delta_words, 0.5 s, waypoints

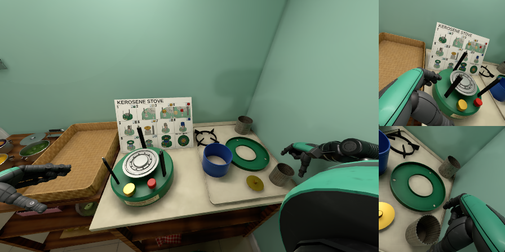R 445 442 329, 1 100 -1, -8 1 100, 64, tips 15 -7 125, 15 100 125, 6 43 74, -10 41 66, -21 39 59. L -349 338 167, 79 59 18, 29 -10 -95, 96, tips 15 12 123, 21 -106 124, 4 -106 125, -13 -107 122, -28 -104 102. Base. Head -23 35. Camera 579, 2 61 79, 100 -2 0

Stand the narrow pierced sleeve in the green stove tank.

R left 6 down 55 near 4 tipaway 0 close 1t500500500i500500500m500500500r500500500l500500500 L right 0 B500500500
